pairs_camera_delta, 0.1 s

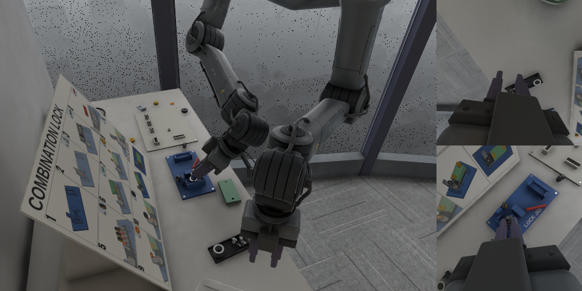R -52 71 812, -60 52 61, 30 -56 77, 11. L 88 212 570, -2 80 60, -97 -16 18, 30. Base. Camera 595, 2 -80 -60

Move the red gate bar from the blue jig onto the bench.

R: position x=-2 y=-21 z=-9 rotation rx=-0.2 ry=+0.5 rz=-0.3 | L: position x=+0 y=+0 z=+0 | base forward=+0 left=+0 turn_left=+0.0
